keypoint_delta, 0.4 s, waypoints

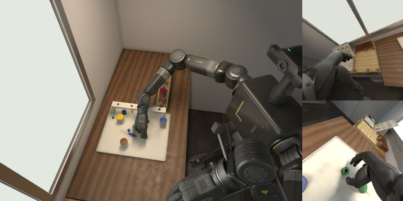R -40 1089 606, 0 100 0, -10 1 -100, 44, tips 15 18 124, 24 76 125, 6 76 125, -10 40 66, -22 39 59. L 104 594 138, 0 100 0, 96 0 28, 96, tips 15 12 123, 21 -106 124, 4 -106 125, -13 -107 122, -28 -104 102. Base. Camera 1154, 0 79 61, 100 0 0

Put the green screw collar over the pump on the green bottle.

R503517495499501495503501503t500500500i500500500m500500500r500500500l500500500 L500500500 B500500500
